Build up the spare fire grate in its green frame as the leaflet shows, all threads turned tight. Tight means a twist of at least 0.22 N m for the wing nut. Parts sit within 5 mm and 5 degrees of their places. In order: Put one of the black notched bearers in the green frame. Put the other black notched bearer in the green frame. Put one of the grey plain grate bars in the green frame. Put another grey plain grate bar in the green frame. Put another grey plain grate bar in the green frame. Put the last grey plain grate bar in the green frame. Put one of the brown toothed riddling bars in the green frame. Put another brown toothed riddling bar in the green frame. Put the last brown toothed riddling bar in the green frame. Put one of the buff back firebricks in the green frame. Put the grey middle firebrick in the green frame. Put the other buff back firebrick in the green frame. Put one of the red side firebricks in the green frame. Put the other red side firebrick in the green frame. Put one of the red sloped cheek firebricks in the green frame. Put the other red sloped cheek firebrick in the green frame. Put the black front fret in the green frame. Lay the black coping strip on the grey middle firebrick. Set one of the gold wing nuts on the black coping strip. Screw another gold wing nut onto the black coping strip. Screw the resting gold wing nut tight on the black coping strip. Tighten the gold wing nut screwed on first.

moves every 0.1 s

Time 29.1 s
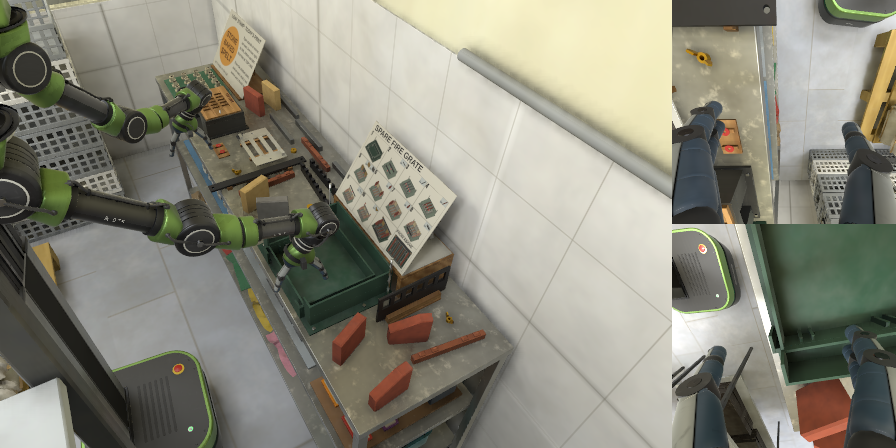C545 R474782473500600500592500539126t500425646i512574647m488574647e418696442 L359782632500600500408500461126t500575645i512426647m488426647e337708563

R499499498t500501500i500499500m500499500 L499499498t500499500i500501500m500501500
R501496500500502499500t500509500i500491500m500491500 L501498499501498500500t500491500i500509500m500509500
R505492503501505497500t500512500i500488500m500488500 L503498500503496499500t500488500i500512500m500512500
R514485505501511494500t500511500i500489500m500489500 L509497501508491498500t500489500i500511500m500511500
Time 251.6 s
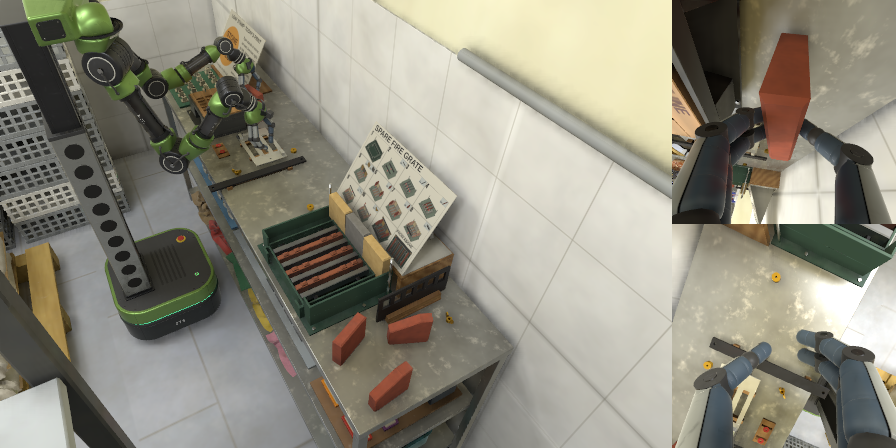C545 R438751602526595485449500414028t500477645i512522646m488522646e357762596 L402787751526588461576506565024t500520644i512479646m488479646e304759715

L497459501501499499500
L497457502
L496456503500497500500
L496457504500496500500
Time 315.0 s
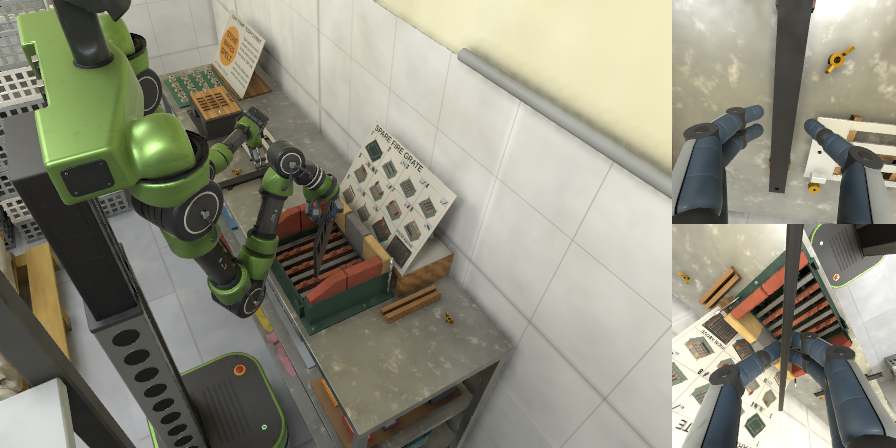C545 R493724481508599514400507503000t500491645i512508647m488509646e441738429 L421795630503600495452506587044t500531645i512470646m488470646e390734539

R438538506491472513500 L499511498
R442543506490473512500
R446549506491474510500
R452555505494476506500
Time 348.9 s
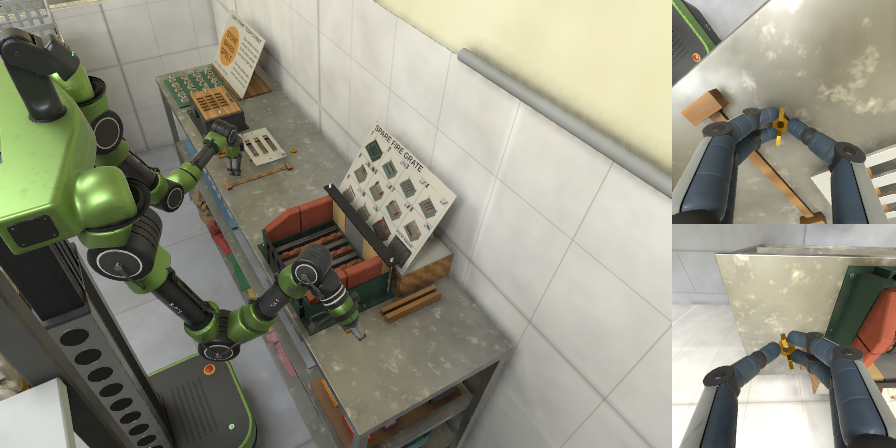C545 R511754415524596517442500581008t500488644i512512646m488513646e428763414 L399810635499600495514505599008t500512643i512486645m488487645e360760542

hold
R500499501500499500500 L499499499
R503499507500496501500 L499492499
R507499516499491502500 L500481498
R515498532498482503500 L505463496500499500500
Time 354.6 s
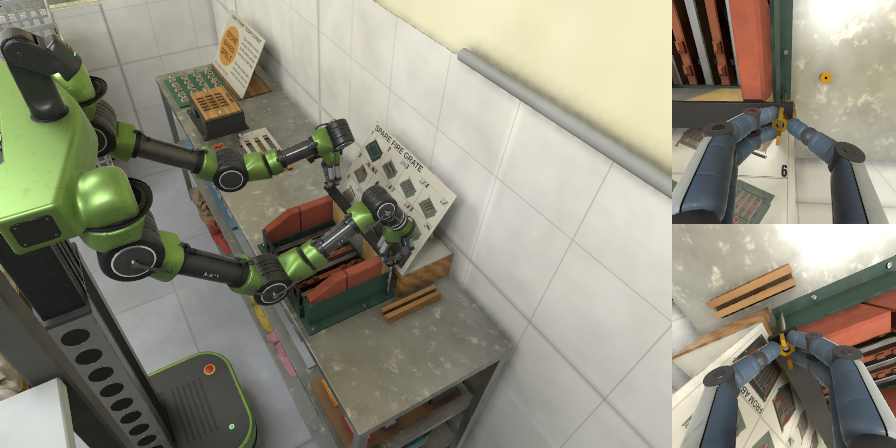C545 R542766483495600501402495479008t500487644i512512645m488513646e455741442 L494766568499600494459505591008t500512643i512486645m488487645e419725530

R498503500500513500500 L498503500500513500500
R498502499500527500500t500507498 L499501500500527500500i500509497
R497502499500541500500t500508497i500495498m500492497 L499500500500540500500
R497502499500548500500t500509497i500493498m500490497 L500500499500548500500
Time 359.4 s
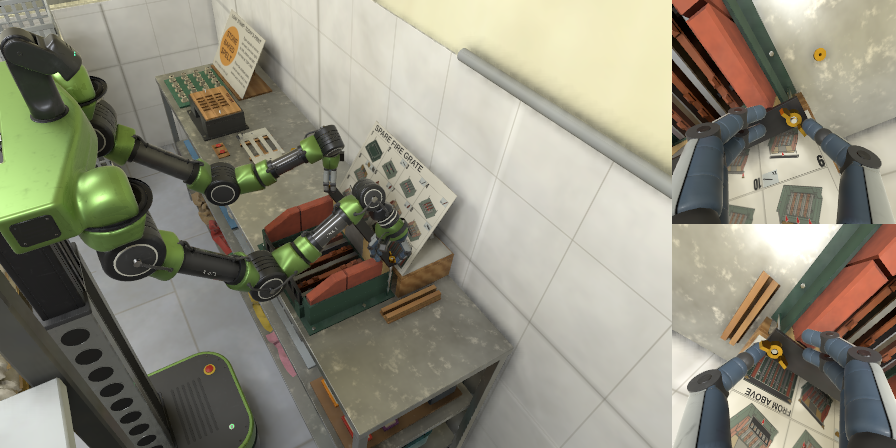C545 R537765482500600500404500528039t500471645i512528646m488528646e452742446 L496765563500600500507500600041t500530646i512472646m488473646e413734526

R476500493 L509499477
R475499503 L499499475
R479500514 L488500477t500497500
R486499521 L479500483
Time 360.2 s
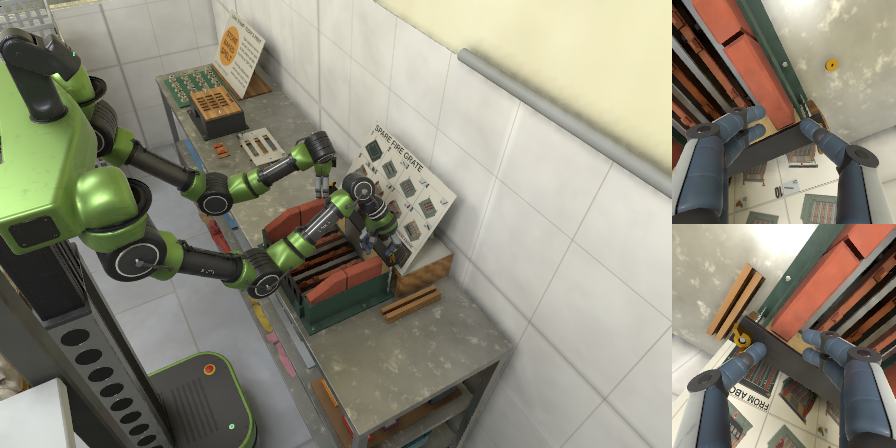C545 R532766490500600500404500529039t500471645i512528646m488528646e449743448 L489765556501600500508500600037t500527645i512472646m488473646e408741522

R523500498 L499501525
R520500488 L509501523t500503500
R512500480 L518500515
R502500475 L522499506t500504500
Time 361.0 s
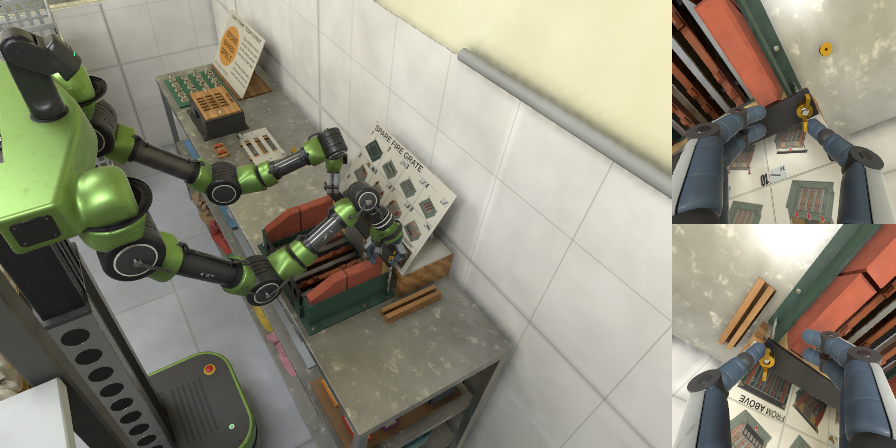C545 R534766481501600500404501528039t500471645i512528646m488528646e450745444 L498765560500600500507500600044t500533646i512472646m488473646e415733524

R479500512 L489500477t500498500
R484499519 L480500482t500496499
R494499523 L474501492t500494499
R503499523t500499500 L470501503t500492499
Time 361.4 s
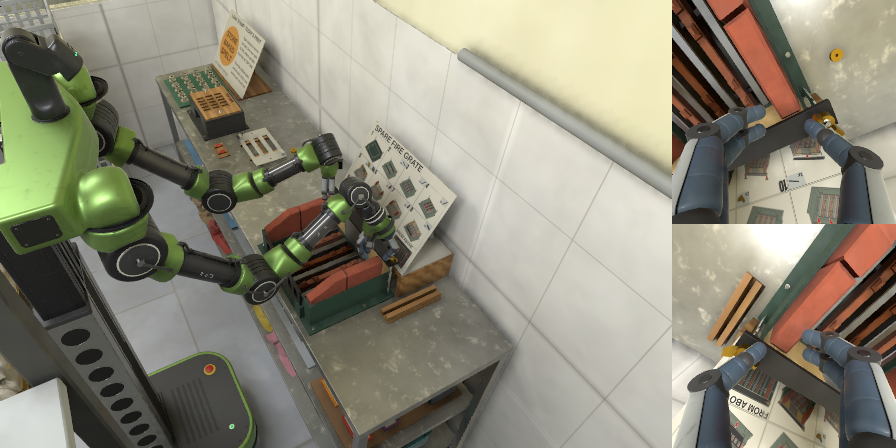C545 R530766486501600500404500529039t500472645i512528646m488528646e447746446 L494766554501600500508500600042t500532646i512472646m488473646e411738521

R513499518 L476500515
R520499511 L484501522
R522500500 L497501524
R520500490 L509501522t500502500
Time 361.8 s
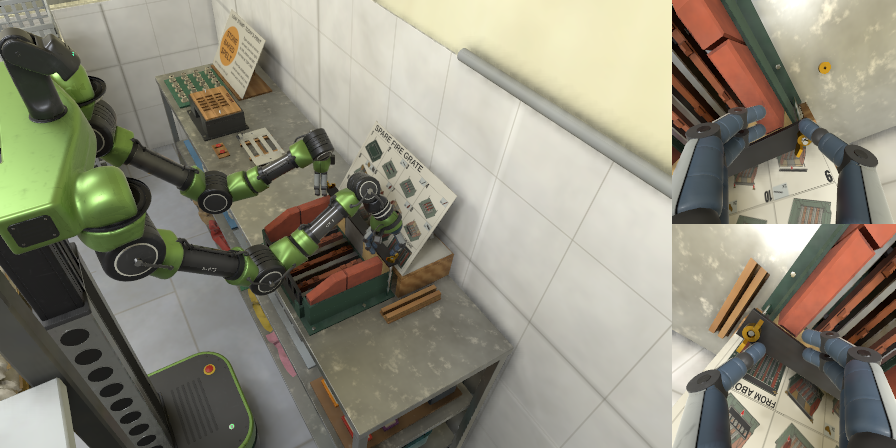C545 R535766490500600500404500529040t500471645i512528646m488528646e451741449 L488766560500600500508500600036t500525645i512472646m488473646e408741523

R511500480 L519500513t500503500
R502499476 L523499503t500504501
R497499480 L517498498t500505501
L509498497
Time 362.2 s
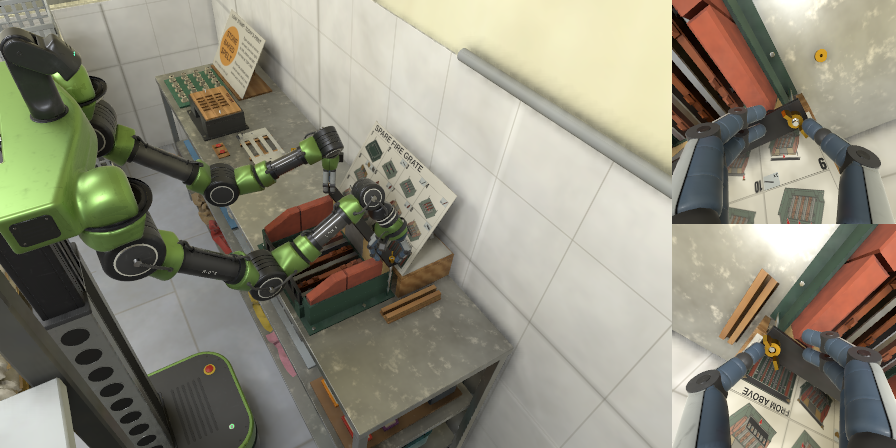C545 R538766484501600500404500529041t500470645i512528646m488528646e452742446 L495766564500600500507500600040t500529646i512472646m488473646e413735525

Rt500501500
hold
hold
R495500496 Lt500499500
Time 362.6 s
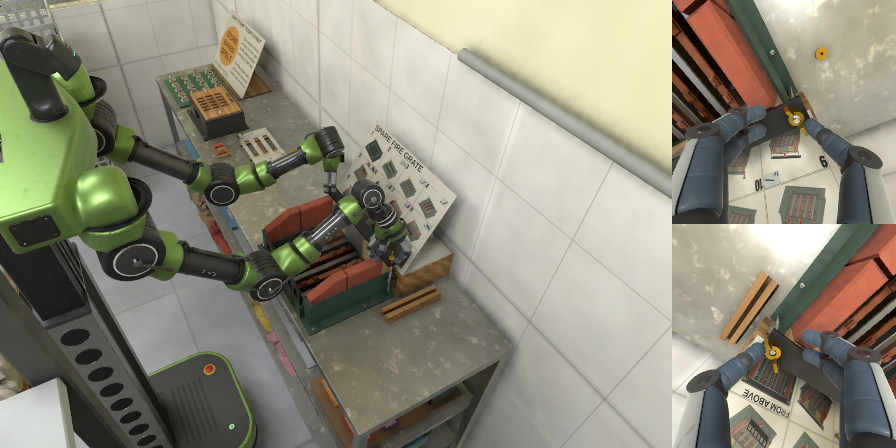C545 R538766483500600500404500529040t500471645i512528646m488528646e452742446 L495766563500600500507500600042t500531646i512472646m488473646e413735525

R493499493
R496496492 Lt500498500
R503492495
R506485497 Lt500497499
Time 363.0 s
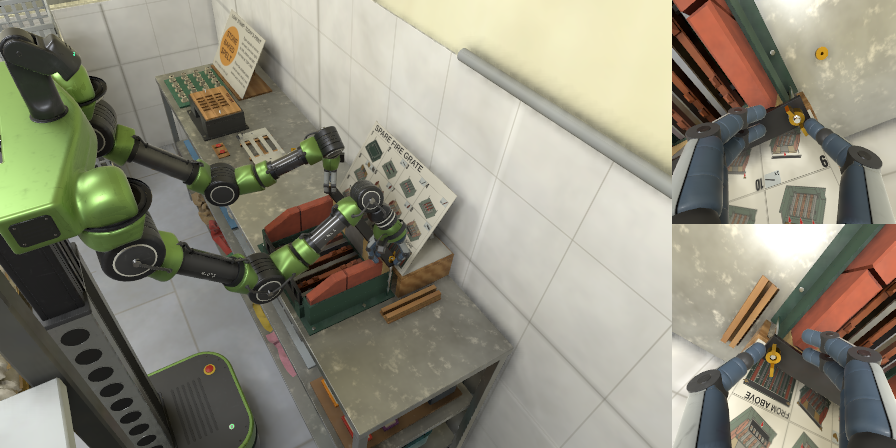C545 R537765481500600500404500529040t500471645i512528646m488528646e451743445 L495766563500600500507500600042t500531646i512472646m488473646e413735525

R505480500500499500500t500496500i500505500m500505500
R501479505500494501500t500493500i500507500m500507500 Lt500496499
R496482512500487501500
R491486523499477502500
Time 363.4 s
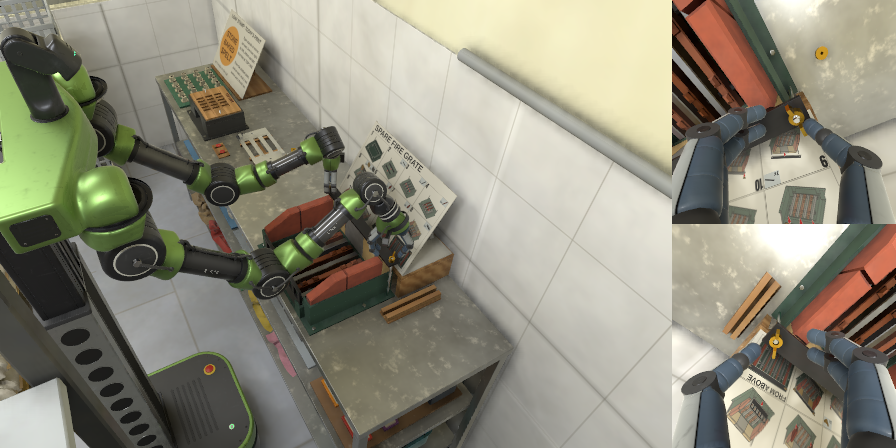C545 R538758483499600500402499520052t500465645i512533646m488534646e454741446 L495766563500600500507500600041t500530645i512472646m488473646e413735525

R487490532499468503500
R485496538499463504500 Lt500496499
R484502539499462504500
R487510533500471502500 Lt500496500
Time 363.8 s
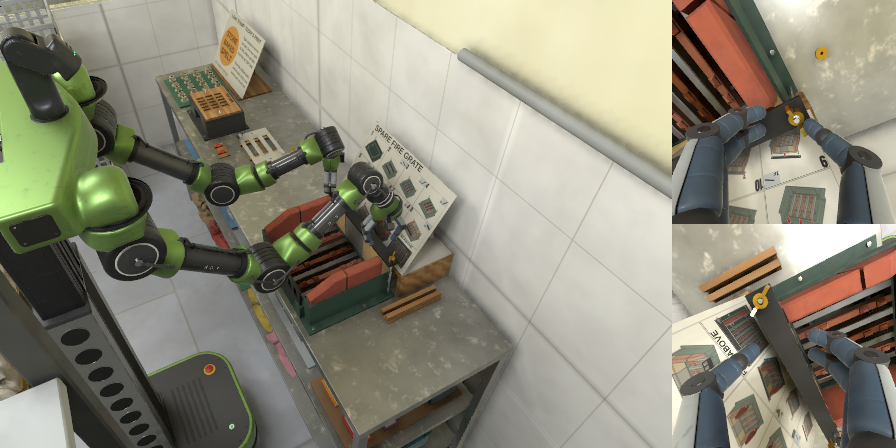C545 R533758496496600497403495478053t500464645i512534646m488534646e454739449 L495766563500600500507500600040t500530645i512472646m488473646e413735525

R490516524500482501500 Lt500496500
R493521513
R496523505501497500500t500501500i500499500m500499500
R498522501
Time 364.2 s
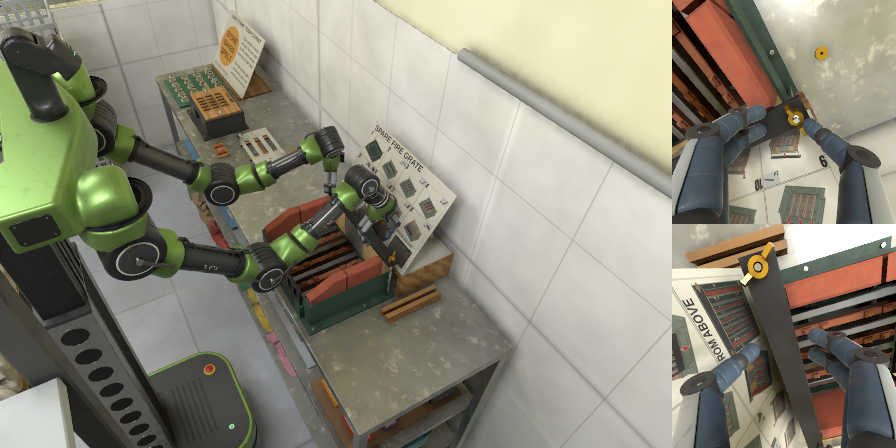C545 R531765501495600496406494467053t500464645i512534646m488534646e451740451 L495766563500600500507500600040t500529646i512472646m488473646e413735525

R499520499t500504500i500497500m500497500
R500513499m500497500 Lt500496499
R499508499i500497500
R499504499t500505500i500495500m500495500
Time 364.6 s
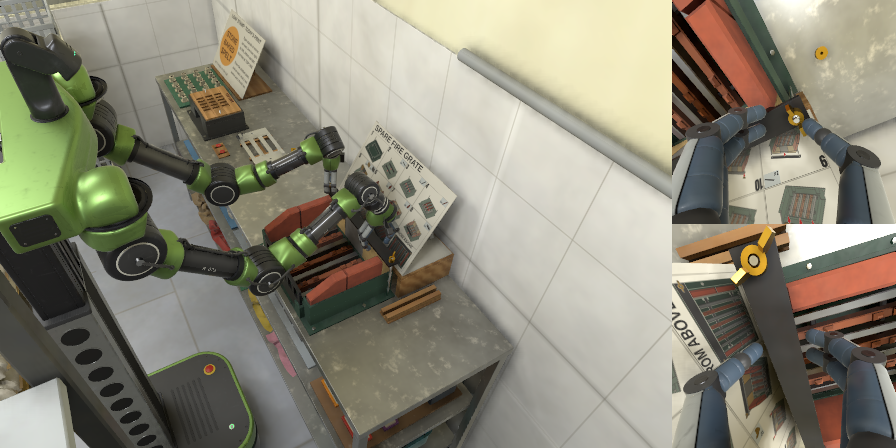C545 R531770501495600497406495467047t500468645i512531646m488532646e450742449 L495766563500600500507500600040t500529646i512472646m488473646e413735525

Rt500505500m500495500
Rt500505500i500495500m500495500
Rt500505500i500496500m500495500
Rt500505500i500496500m500495500
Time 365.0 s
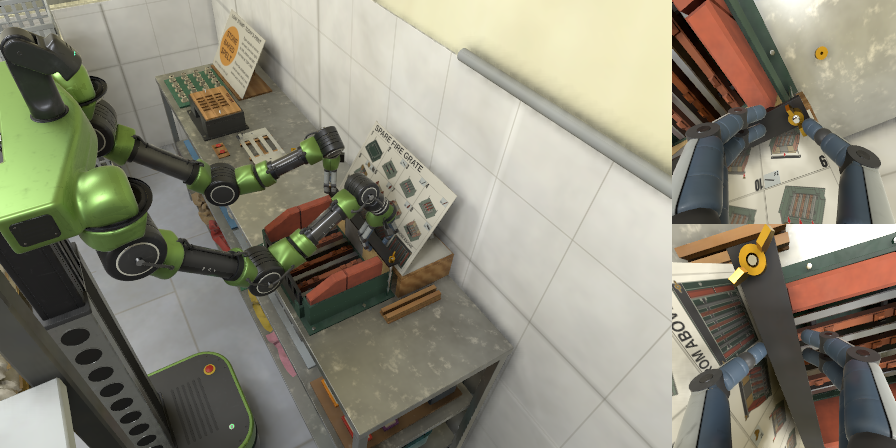C545 R531770501495600497406495467036t500473645i512526646m488527647e450742449 L495766563500600500507500600040t500529646i512472646m488473646e413735525

Rt500500501i500496500m500501500
Rt500499500i500496500m500501500
Ri500496501
Ri500499500
Rt500510497i500495498m500493498
Rt500519494i500488496m500486497
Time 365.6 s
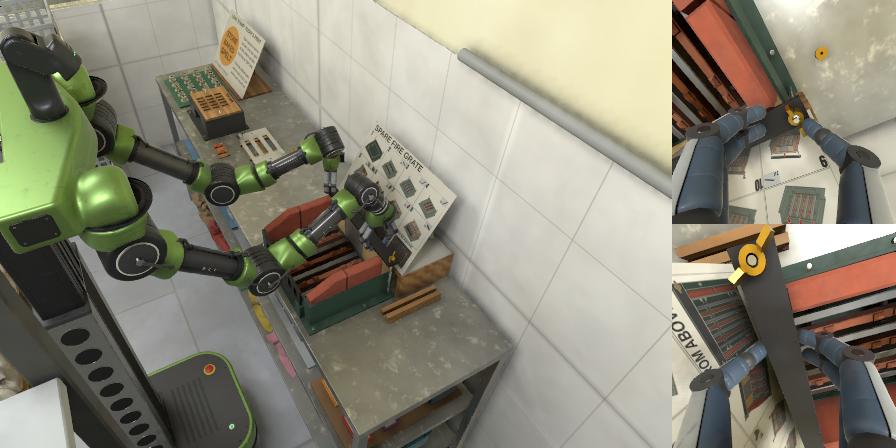C545 R531770501495600497406495467035t500473645i512523647m488527647e450742449 L495766563500600500507500600040t500529646i512472646m488473646e413735525

Rt500524491i500483494m500482495
hold
R500499499i500483494m500482495
hold
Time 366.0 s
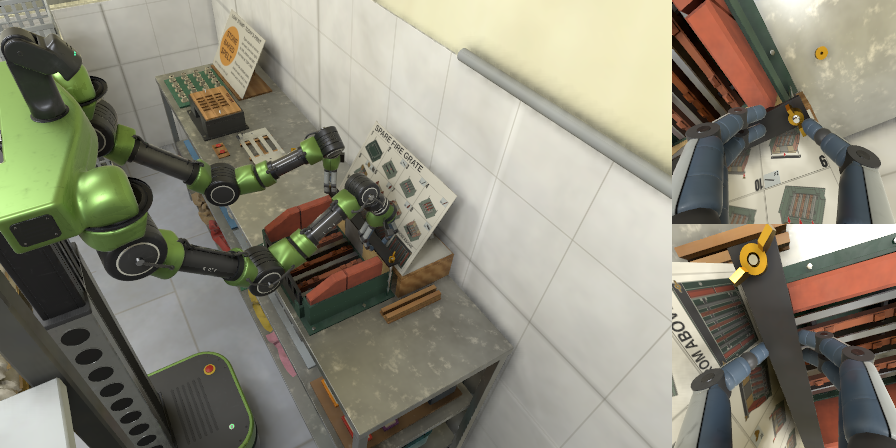C545 R531770501495600497406495467031t500476645i512522646m488526646e450742449 L496766563500600500507500600039t500529645i512472646m488473646e413735525

R500500499
hold
R499501499 Lt500497499
R498502499
hold
R498503499
R499504499
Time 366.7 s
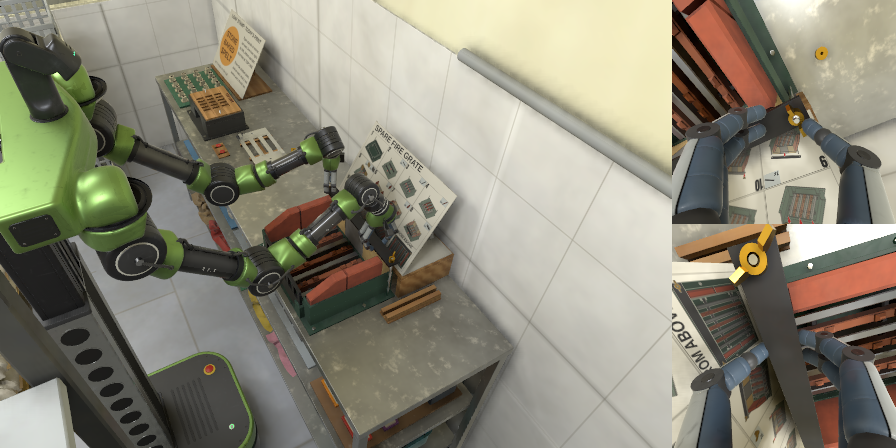C545 R531770501496600497406495467031t500476644i512522646m488526646e450742449 L495766563500600500507500600039t500529645i512472646m488473646e413735525

hold
Lt500498500
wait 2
R499501499t500511497i500491498m500491498 L497500501
R499500499t500499500i500499500m500499500 L495500503
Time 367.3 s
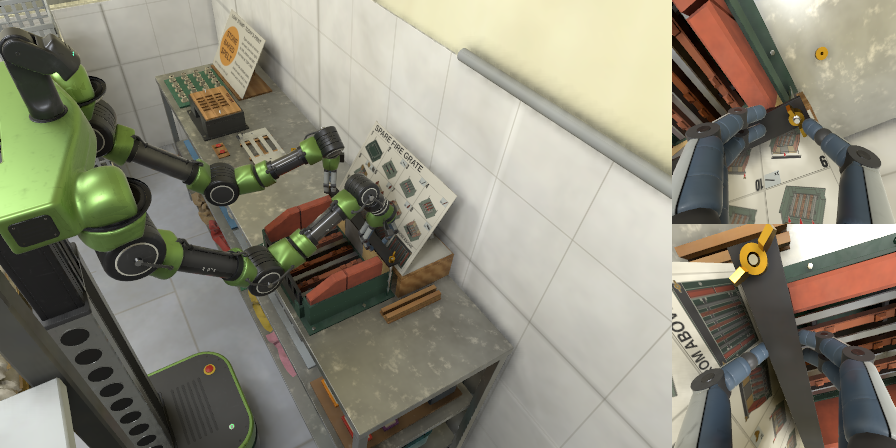C545 R531770501496600497406495467031t500476644i512522646m488526646e450742449 L495766563500600500508500600040t500529645i512472646m488473646e413735525

Rt500498500i500501500m500501500 L490500503
R499500499t500499500 L487499502
Rt500499500i500501500m500501500 L485499498t500501500
R499498500 L485499494t500502500
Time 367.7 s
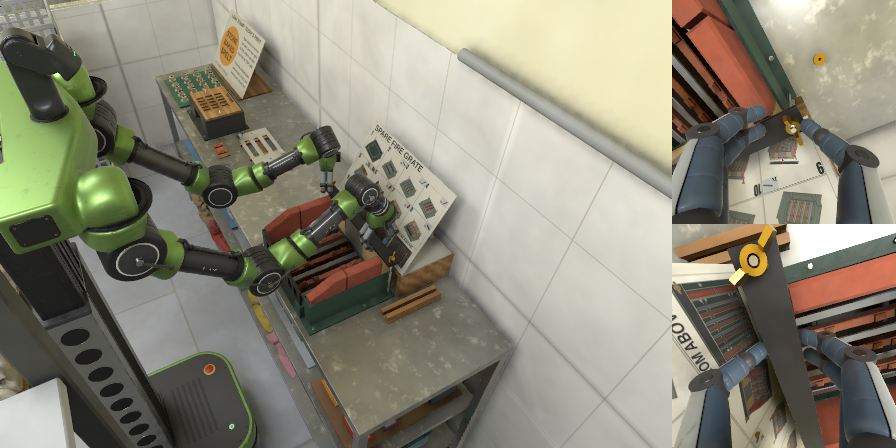C545 R531771501495600497406495467035t500474645i512524646m488528647e450742449 L492766564500600500508500600038t500527645i512472646m488473646e411737525

R498495500t500492500i500510500m500508500 L486499490
R499490500t500493501i500507500m500505500 L489499488
R499482499t500493501i500507500 L494499488
R499476498500502500500t500499501i500501500m500499500 L497500488
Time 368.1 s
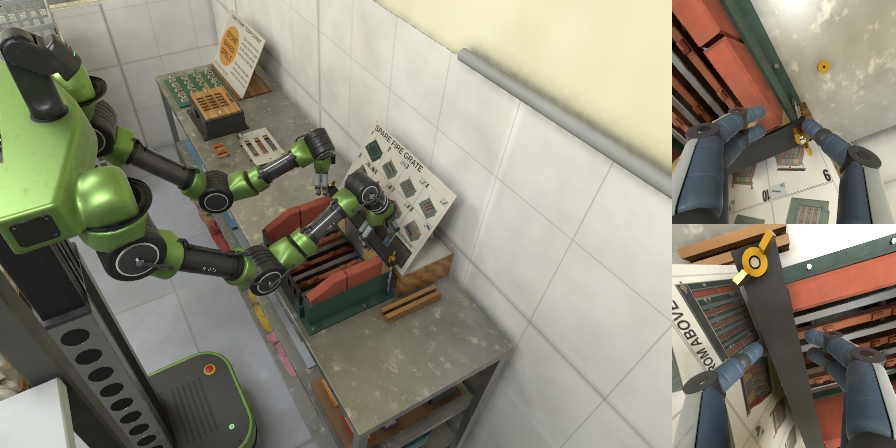C545 R531769501495600497406495467047t500468645i512531647m488533647e451741450 L488766561500600500508500600040t500529645i512472646m488473646e408741523

R502473494500509500500 L500500489
R505473489500518500500t500504500i500496500m500496500 L501499489
R510477479500533500500i500497500m500498500 L503499490
R515482470501546500500t500509498i500493499m500493499 L505499490
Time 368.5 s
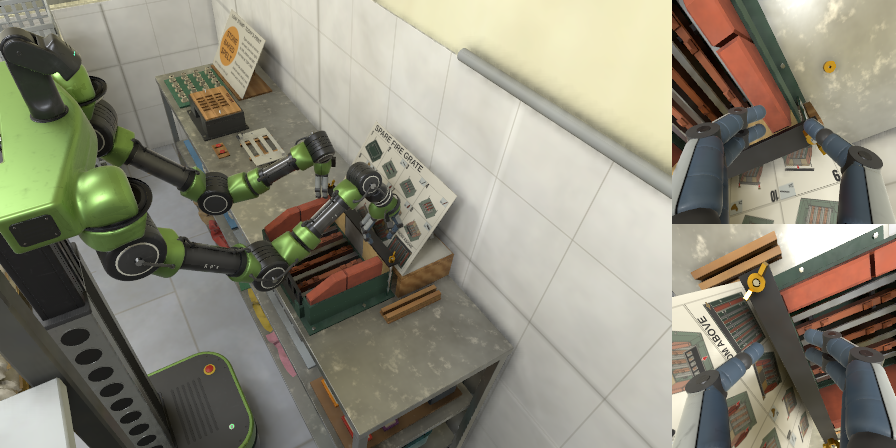C545 R533759498495600498401495485044t500469646i512530647m488531647e453738451 L489766557500600500507500600041t500531645i512472646m488473646e408741522

R518489464501555500500t500505500i500495500m500495500 L507499492t500498500
R518495463500557499500t500505500i500495500m500495500 L509499493t500497500
R515499470500548499500m500496501 L510499495
R511502477499536499500t500503499i500498499m500497499 L510499497
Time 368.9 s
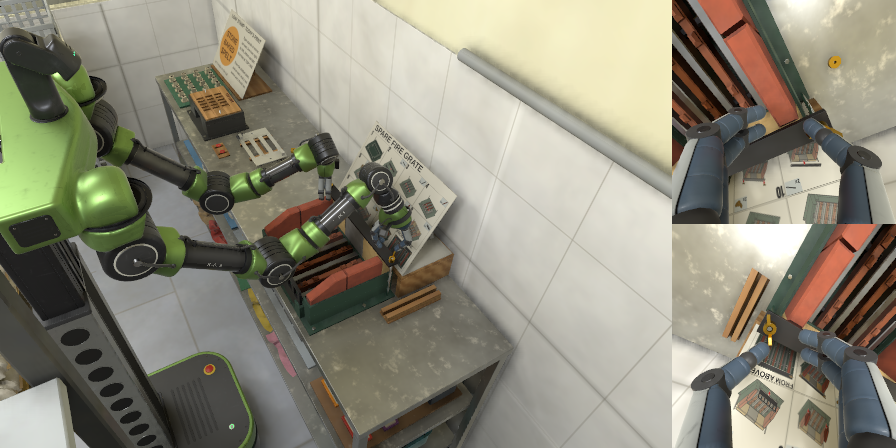C545 R539757486495600503412495547032t500475645i512524646m488525647e458734450 L492766555500600500507500600040t500530646i512472646m488473646e410739521

R506502487500520500500t500501500i500499500m500498500 L509499500t500497500
R502501494499509500500 L509499502
Rt500499501 L508500504t500499500
L508500506
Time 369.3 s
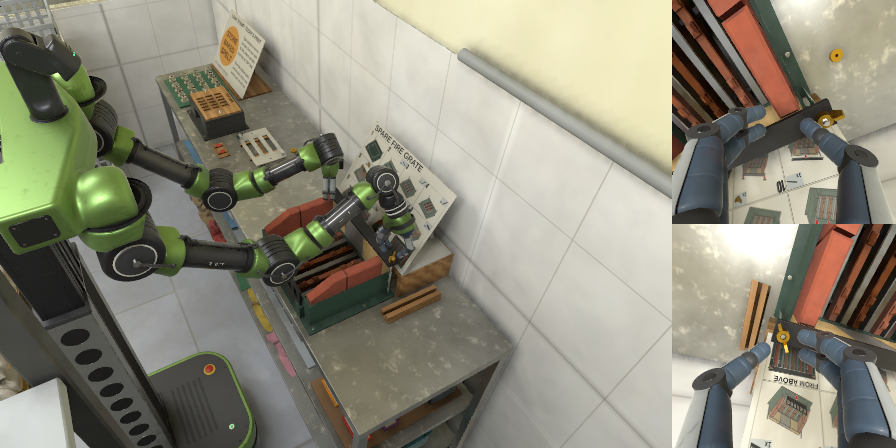C545 R541758483496600503422495562030t500476645i512523646m488524647e460732450 L495766555500600500507500600037t500526646i512472646m488473646e413736521

R499499500500500500500 L507500508t500502500
L506499509
L503500510t500503500
L502499511t500504500
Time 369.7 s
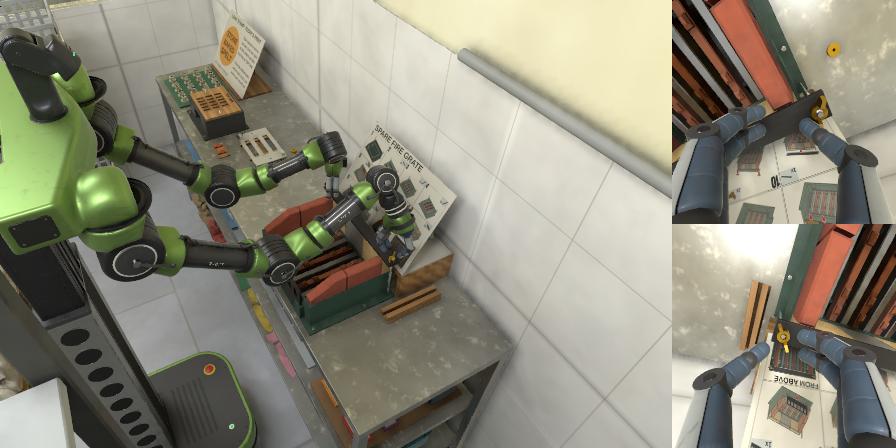C545 R541758483496600503422495562031t500476646i512523646m488523647e460732450 L498766557500600500507500600036t500526645i512472646m488473646e414734523

L499500512t500505500
L498500512t500506501
L497500509t500506501
L497500506t500506501
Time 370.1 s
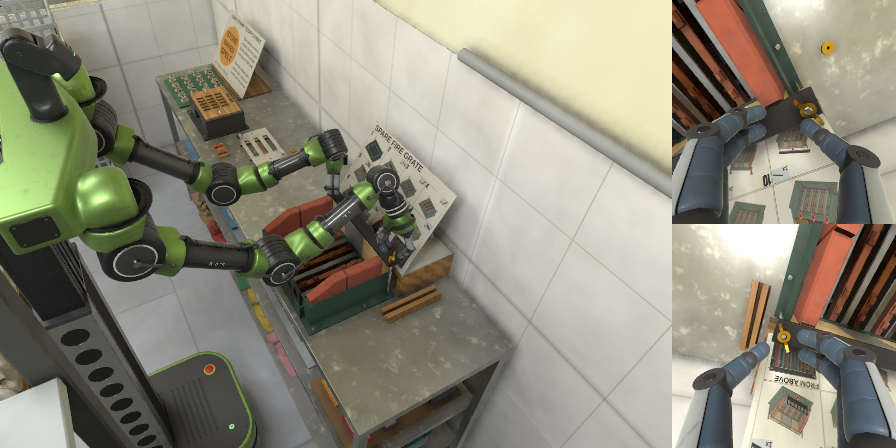C545 R541758483496600503422495562031t500476646i512523646m488523647e460732450 L498766561500600500508500600038t500528645i512472646m488473646e415733524

hold
Lt500504501
hold
hold
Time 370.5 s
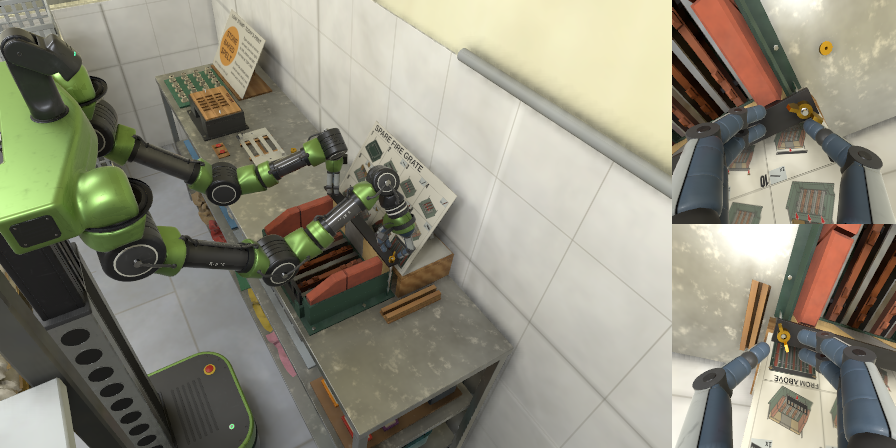C545 R541758483496600503422495562031t500476646i512523646m488523647e460732450 L498766561500600500508500600042t500531646i512472646m488473646e415733524

hold
Lt500501500
R498499501500499500500t500496500i500504500m500504500
R497497505500493500500 Lt500500501
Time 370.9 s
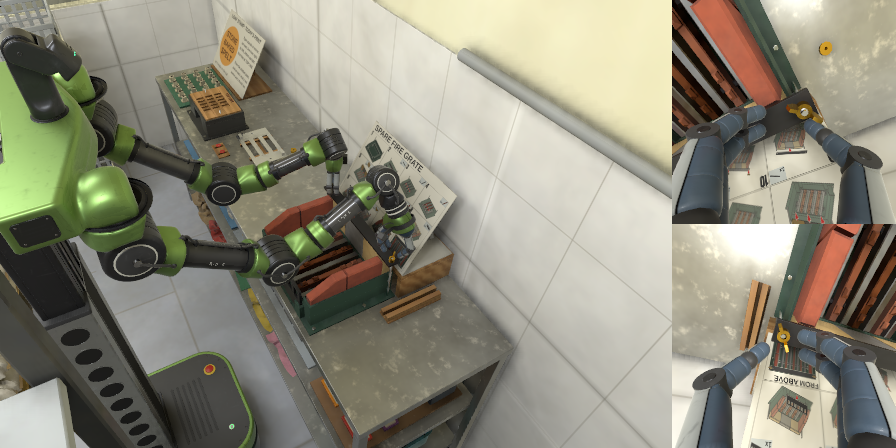C545 R541758483496600503422495562032t500475646i512524646m488524647e460732450 L498766561500600500508500600042t500531646i512472646m488473646e415733524

R494496510500483500500 Lt500500501
R489496519500467500500t500495500i500505500m500505500 Lt500499500
R483498527499452500500
R479501534499441500500t500494500i500507500m500506500
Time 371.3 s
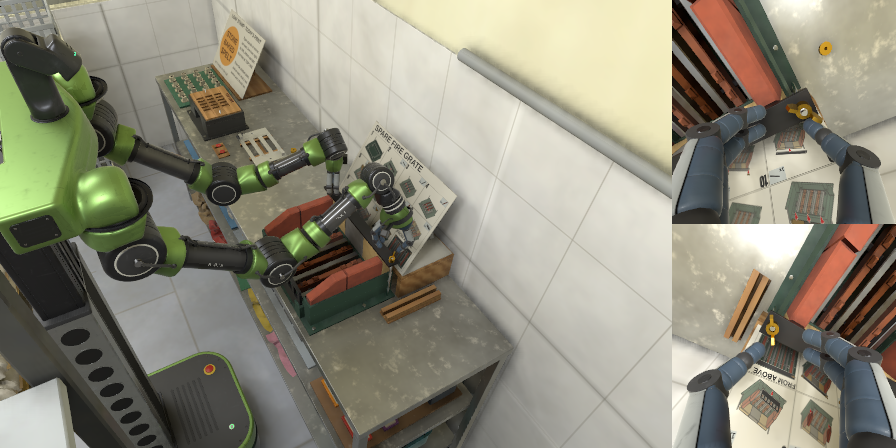C545 R538757488495600501406494534043t500469646i512529646m488529647e458735451 L498766561500600500508500600041t500530646i512472646m488473646e414733524

R479505536499438500500t500497500i500503500m500503500
R481511531500450500500t500496500i500504500m500504500 Lt500499499
R485515525500466500500i500503500m500503500
R490520514501483500500
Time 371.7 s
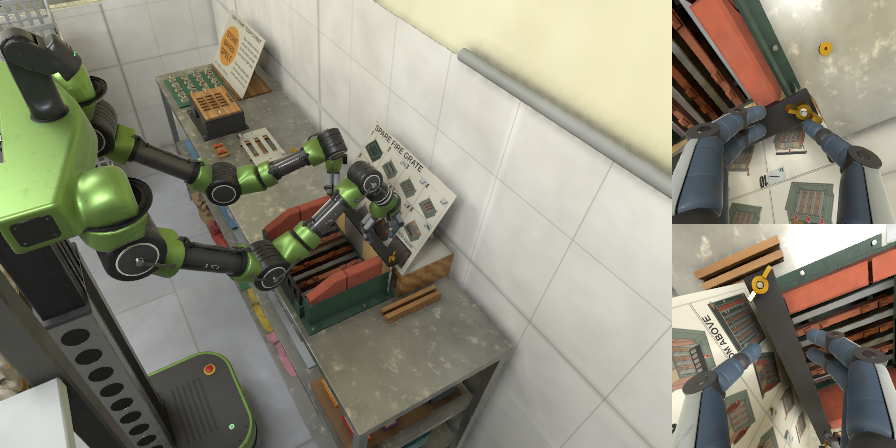C545 R532760499495600496404494473051t500465646i512533646m488533647e453739451 L498766562500600500508500600040t500530645i512472646m488473646e414733524

R495522506i500501500m500501500
R498521501
R499519500t500503500i500496500m500497500
R499513500t500505499i500497500
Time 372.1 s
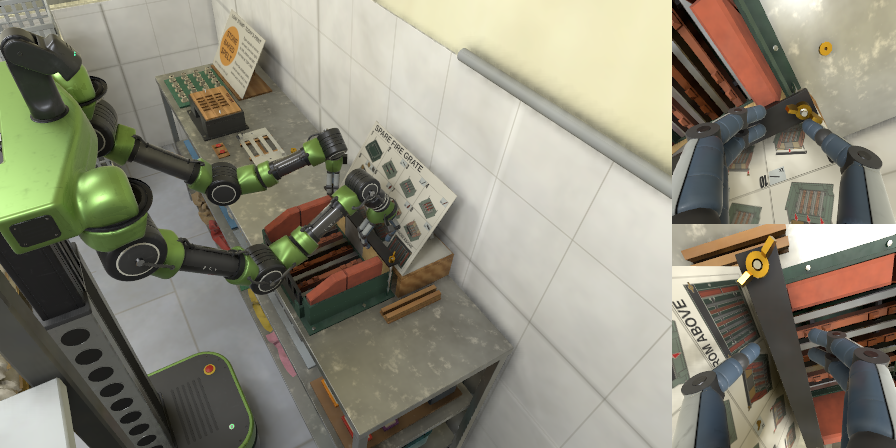C545 R531767501495600497406495467052t500465646i512534646m488534647e451741450 L498766561500600500508500600040t500529645i512472646m488473646e414733524

R499509499t500504500m500497500
Rt500505500i500495500m500495500 Lt500500501
Rt500505500m500495500
Rt500505500i500495500m500495500
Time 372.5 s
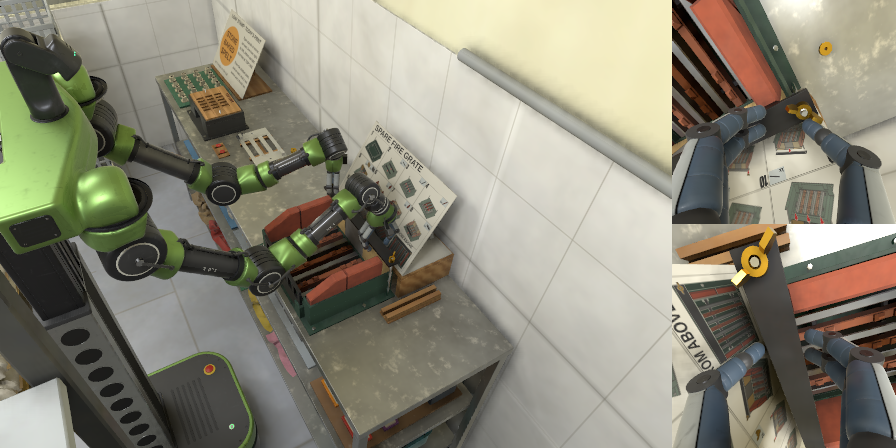C545 R531770501495600497406495467042t500471646i512529646m488529647e450742449 L498766561500600500508500600040t500529646i512472646m488473646e414733524

R498499500t500505500i500495500m500495500
Rt500505500i500495500m500499500
Rt500505500i500495500
Rt500500499i500495500 Lt500499500
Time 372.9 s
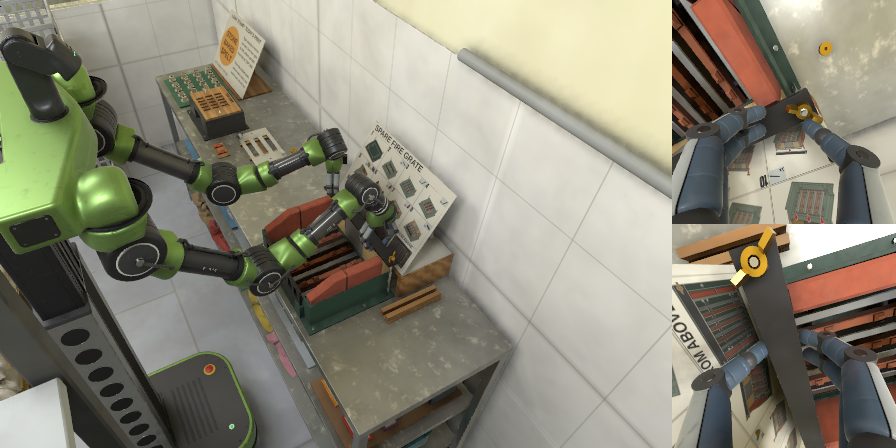C545 R531770501495600497406495467035t500475646i512524647m488528647e450742449 L498766561500600500508500600040t500529646i512472646m488473646e415733524

Rt500501500i500499500m500499500
Rt500510497i500494498m500492498
Rt500519494i500488496m500485496
Rt500524490i500483494m500481494
hold
R500499500t500522491 Lt500500499
R501498500
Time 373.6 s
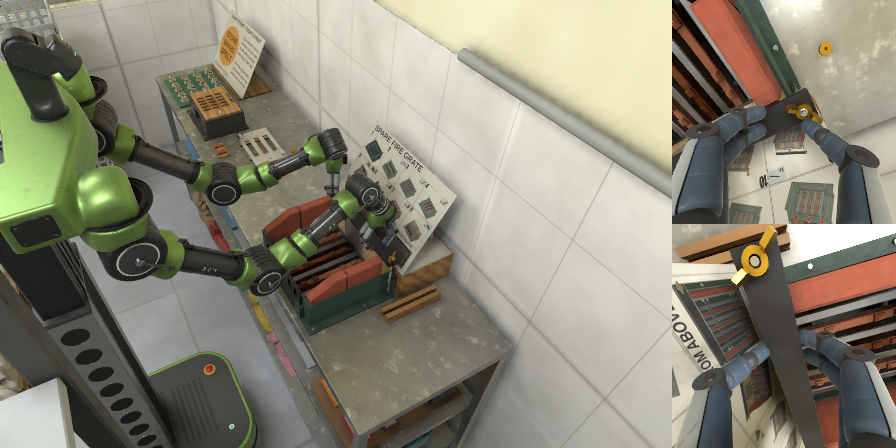C545 R531770501495600497406495467031t500477645i512523646m488527646e450742449 L498766561500600500508500600039t500528646i512472646m488473646e414733524

R502499500 Lt500501499
R503499500 Lt500501500
R504498500
R503497500
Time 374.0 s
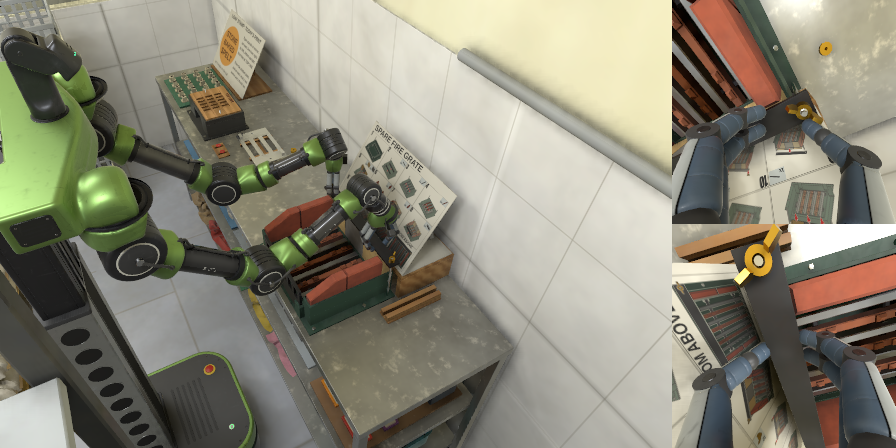C545 R532771501495600497406494467031t500477645i512523646m488527646e451741449 L498766561500600500508500600039t500529645i512472646m488473646e414733524

R503498500
Rt500520492i500481494m500480494
R500499500
R498499500
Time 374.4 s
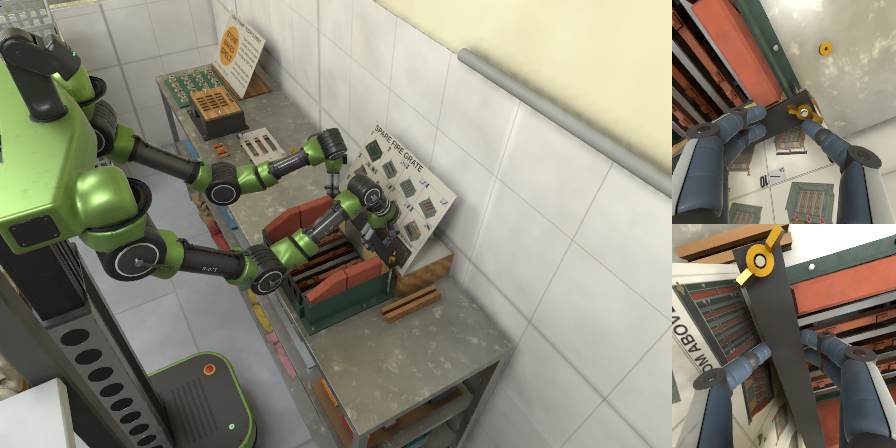C545 R532771501495600497406494467031t500478644i512524646m488528646e451741449 L498766561500600500508500600040t500529645i512472646m488473646e415733524

R496499499
R495499499 L498499500
hold
R497500500 Lt500501501
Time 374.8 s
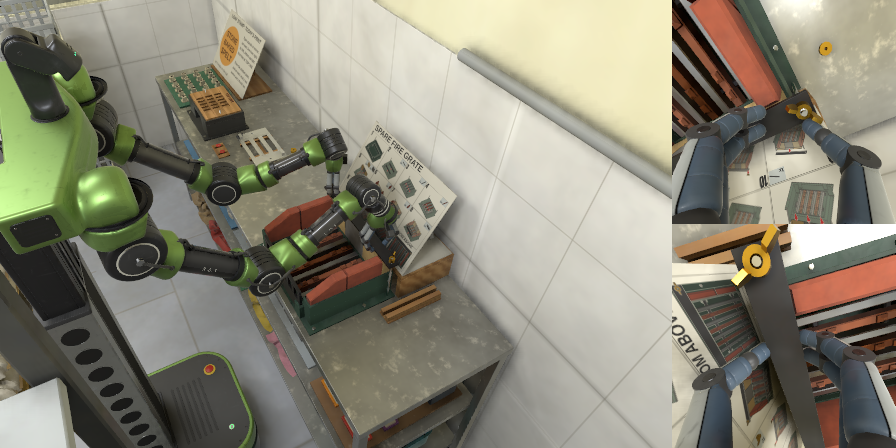C545 R532771501495600497406494467031t500478644i512523646m488527646e450742449 L498766561500600500508500600039t500529645i512472646m488473646e414733524

hold
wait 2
Rt500516495i500486496m500485497
Rt500505499i500495499m500495499
Rt500499500i500501500m500501500
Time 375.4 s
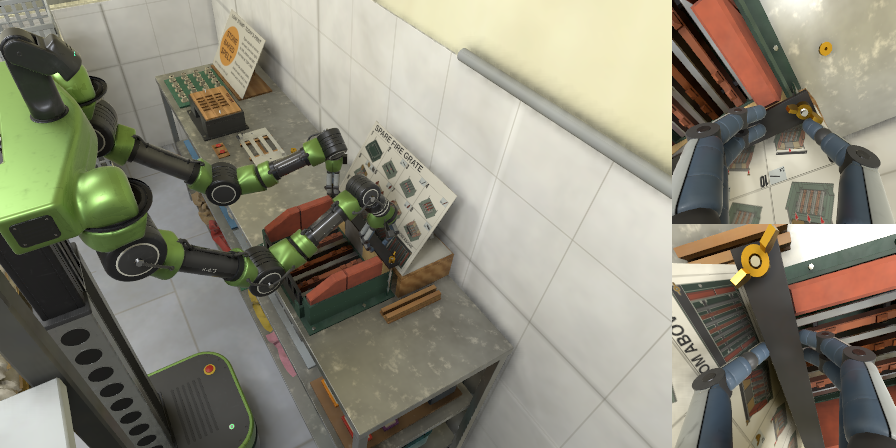C545 R532771501495600497406495467032t500476645i512523646m488527646e450742449 L498766561500600500508500600040t500530646i512472646m488473646e414733524

R499500501t500498500i500502500m500502500
Rt500498500i500504500m500504500
Rt500497500i500504500 Lt500500499
Rm500503500
